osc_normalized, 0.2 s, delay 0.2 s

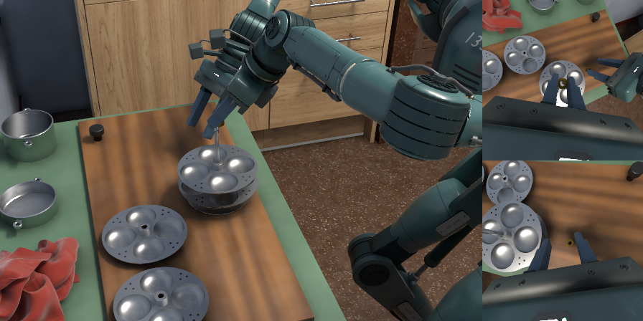R 565 -102 873, 48 31 -82, 53 -85 0, 44. L 536 32 984, 52 -23 -82, -40 -92 0, 17. Base. Camera 581 986 1611, -7 -79 -60, -100 9 0

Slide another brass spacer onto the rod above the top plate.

[0.001, -0.004, -0.024, 0.003, 0.005, 0.010, 0.19, 0.000, -0.010, -0.014, 0.000, 0.000, 0.000, 0.98, 0.000, 0.000, 0.000]
